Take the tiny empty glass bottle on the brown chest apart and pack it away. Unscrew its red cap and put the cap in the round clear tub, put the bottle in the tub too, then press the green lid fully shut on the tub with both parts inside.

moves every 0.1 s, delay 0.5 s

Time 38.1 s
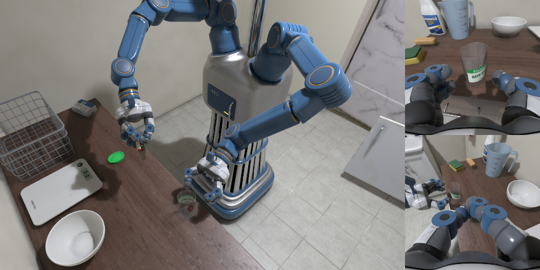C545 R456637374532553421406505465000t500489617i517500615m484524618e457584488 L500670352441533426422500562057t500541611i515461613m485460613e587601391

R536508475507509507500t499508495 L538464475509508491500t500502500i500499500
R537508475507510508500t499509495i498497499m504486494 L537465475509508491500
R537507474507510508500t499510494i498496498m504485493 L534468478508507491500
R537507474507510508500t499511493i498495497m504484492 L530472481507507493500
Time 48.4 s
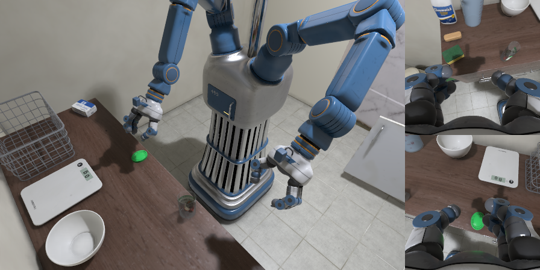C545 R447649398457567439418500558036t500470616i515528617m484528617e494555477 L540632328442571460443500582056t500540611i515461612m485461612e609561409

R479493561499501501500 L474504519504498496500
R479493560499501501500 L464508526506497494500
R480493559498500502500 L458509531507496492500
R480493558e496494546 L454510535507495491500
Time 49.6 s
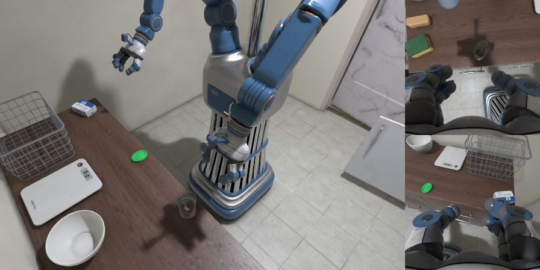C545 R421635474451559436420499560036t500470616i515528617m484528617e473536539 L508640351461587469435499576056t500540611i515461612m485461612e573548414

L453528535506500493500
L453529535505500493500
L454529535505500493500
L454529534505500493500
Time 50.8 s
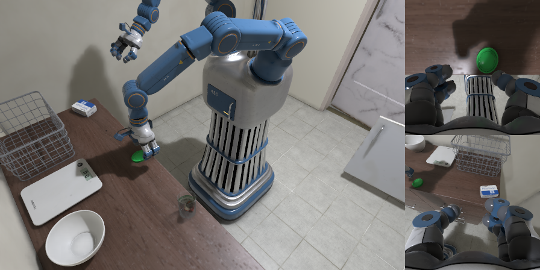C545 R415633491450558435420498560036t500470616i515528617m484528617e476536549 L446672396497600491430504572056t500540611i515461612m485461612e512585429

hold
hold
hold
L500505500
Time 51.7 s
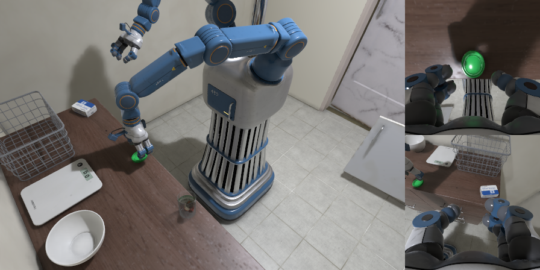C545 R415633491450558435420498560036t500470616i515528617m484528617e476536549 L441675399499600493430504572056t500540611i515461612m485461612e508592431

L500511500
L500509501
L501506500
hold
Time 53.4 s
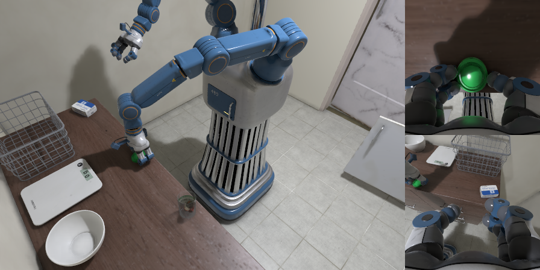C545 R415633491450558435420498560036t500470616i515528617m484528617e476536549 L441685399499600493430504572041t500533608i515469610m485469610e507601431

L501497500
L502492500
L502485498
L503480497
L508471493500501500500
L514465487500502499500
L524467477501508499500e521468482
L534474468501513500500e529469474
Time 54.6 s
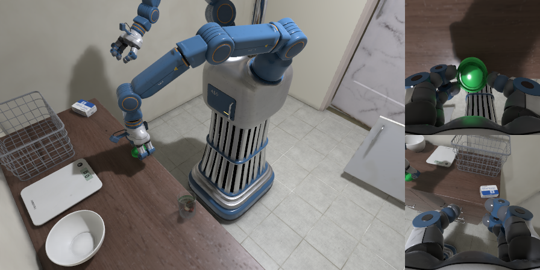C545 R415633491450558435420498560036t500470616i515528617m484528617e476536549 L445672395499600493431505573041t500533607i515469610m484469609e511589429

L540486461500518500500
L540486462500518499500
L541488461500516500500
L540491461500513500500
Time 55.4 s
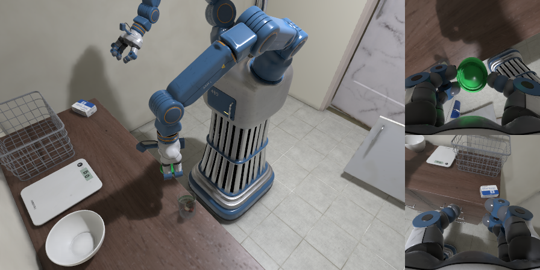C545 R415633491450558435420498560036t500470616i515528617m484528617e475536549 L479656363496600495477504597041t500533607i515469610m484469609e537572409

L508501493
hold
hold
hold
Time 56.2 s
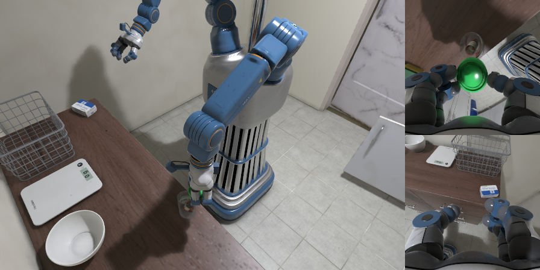C545 R415633491450558435420498560036t500470616i515528617m484528617e475536549 L499655343495600496492504600041t500533607i515469610m484469609e549576401

hold
L492500500500501500500
L485501499500502500500
L480504499500503500500
L480506499
L487509500500501500500
L495510500
L499507500
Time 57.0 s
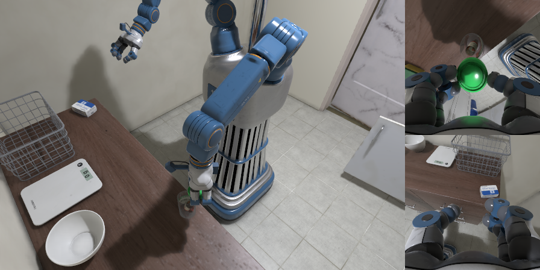C545 R415633491450558435420498560036t500470616i515528617m484528617e475536549 L498655343495600496492504600040t500533607i515469610m484469609e548577402

hold
hold
hold
hold
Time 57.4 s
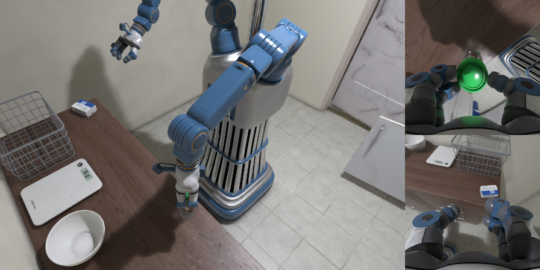C545 R415633491450558435420498560036t500470616i515528617m484528617e475536549 L490658342495600496495504600040t500533607i515469610m484469609e542585402

L501502500
L501505499
L501505500
L501504500
L500503500
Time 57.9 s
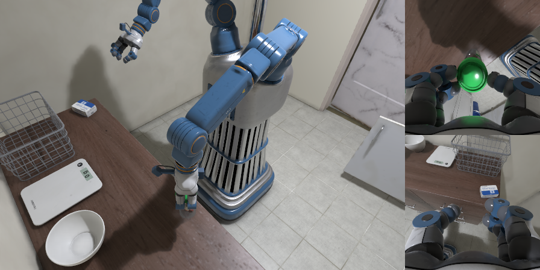C545 R415633491450558435420498560036t500470616i515528617m484528617e475536549 L490659342495600496496504600040t500533607i515469610m484469609e541586402

hold
hold
hold
L501500501t500495499i499505498m502504498
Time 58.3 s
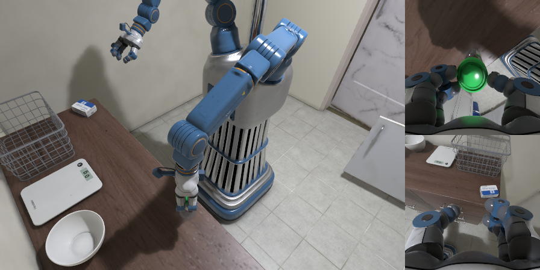C545 R415633491450558435420498560036t500470616i515528617m484528617e475536549 L490661342495600496496504600040t500533607i515469610m484469609e541587402

L501501500t500494498i499506497m502505498
hold
Lt500494498
L500500501i498506498m501505498
hold
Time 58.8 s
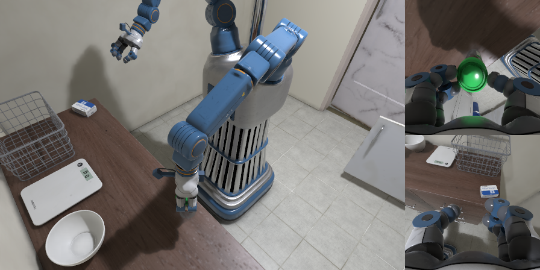C545 R415633491450558435420498560036t500470616i515528617m484528617e475536549 L490662342495600496496504600040t500533607i515469610m484469609e541588401

L500501500
L500503500
L500505500
L501507500
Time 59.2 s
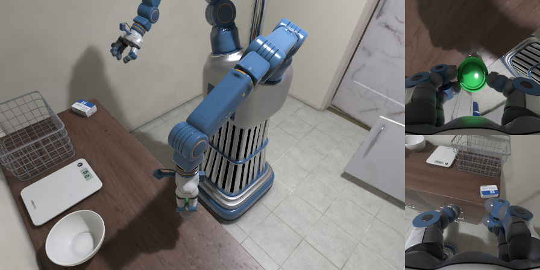C545 R415633491450558435420498560036t500470616i515528617m484528617e475536549 L490662342495600496496504600039t500532607i516470609m485470609e541588401

L501509501
L500511501
hold
L501510500i500505498m500505498
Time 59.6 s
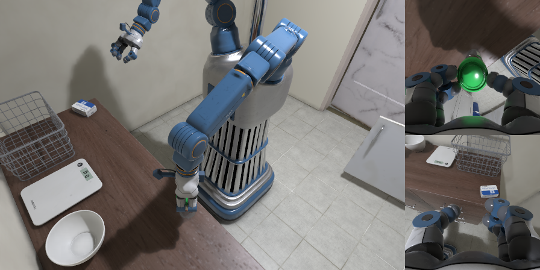C545 R415633491450558435420498560036t500470616i515528617m484528617e475536549 L490663342495600496496504600039t500532607i515470609m485470609e541588401

hold
hold
Lt500498500i499504499m500504499
Lt500499501i499503499m500503499
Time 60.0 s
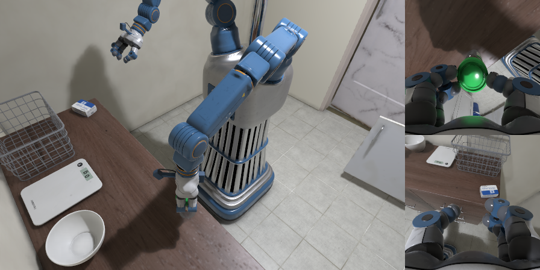C545 R415633491450557435420498560036t500470616i515528617m484528617e475536549 L490663342495600495496504600038t500531606i515469610m485470609e541588401

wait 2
L501507500i500502500m500501500
L501504500t500500499i500501500m500501500
L501502500t500501500i500499500m500499500
L500501500t500502500i500498500m500498500
Lt500503501i500497500m500497500
Lt500504501i500496500m500496500
L501500500t500510506i500492504m500492504
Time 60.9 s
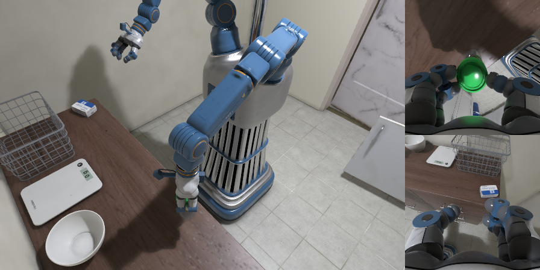C545 R415633491450558435420498560036t500470616i515528617m484528617e475536549 L490663342495600496496504600039t500531606i516469610m484469609e541589401

L501498500t500511506
L500492500t500508505
L500484500t500503502
L500475500
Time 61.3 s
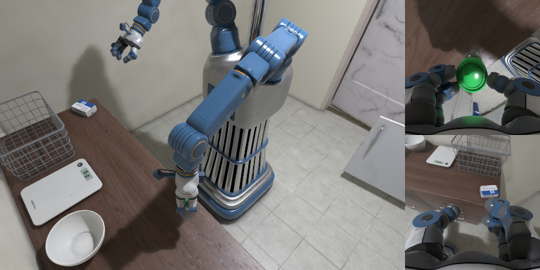C545 R415633491450558435420498560036t500470616i515528617m484528617e475536549 L490663342495600496496504600042t500533606i516467610m484467609e541588401

L501469501499500500500
L506468504497500501500m501499500e516470502
L512469507495500503500e526458504
L520472511492500505500
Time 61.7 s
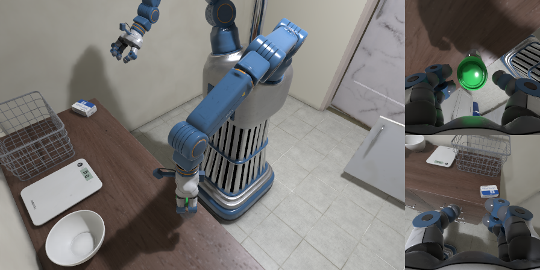C545 R415633491450558435420498560036t500470616i515528617m484528617e475536549 L490661342495600496496504600059t500542612i516460613m484461613e541587401

L525477515490500507500
L528479518489500508500
L530478520488500508500
L530479520488500507500
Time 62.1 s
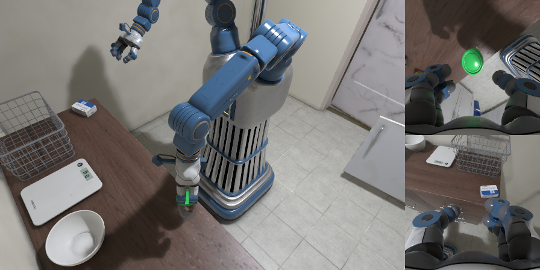C545 R415633491450558435420498560036t500470616i515528617m484528617e475536549 L492648343494600493496507600059t500542612i516460614m485460613e544578403

L522485516491500505500
L513491510495500504500
L506497504
hold
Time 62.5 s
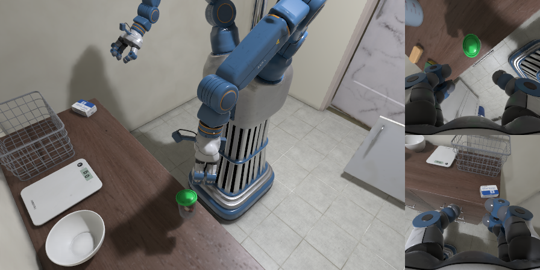C545 R415633491450558435420498560036t500470616i515528617m484528617e475535549 L503638350483596476494523597060t500542612i516460614m485460613e560555409

hold
hold
hold
hold
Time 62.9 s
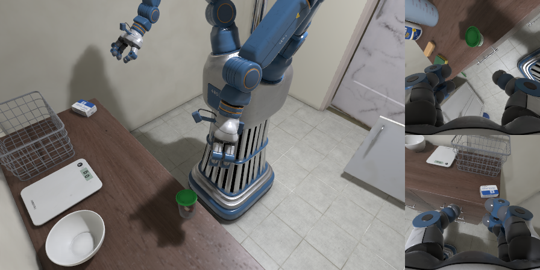C545 R415633491450558435420498560036t500470616i515528617m484528617e475535549 L511632356476591465491534594060t500542612i516460614m485460613e571542420

hold
hold
hold
hold
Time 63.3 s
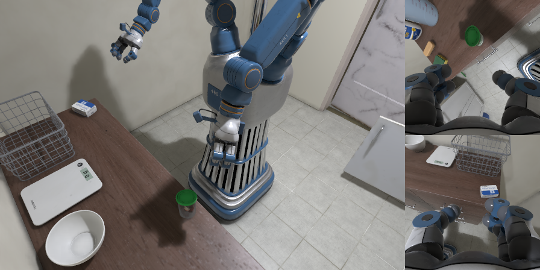C545 R415633491450558435420498560036t500470616i515528617m484528617e475535549 L511632356476591465492534594060t500542612i516460614m485460613e571542420

hold
hold
hold
hold
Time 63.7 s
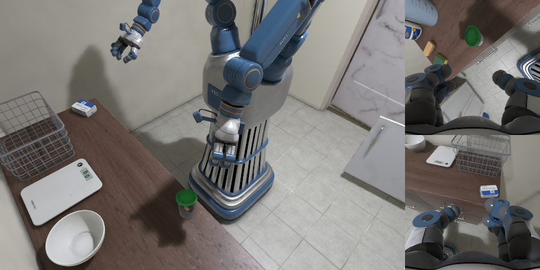C545 R415633491450558435420498560036t500470616i515528617m484528617e475535549 L511632355476591465492534594060t500542612i516460614m485460613e571542420

done
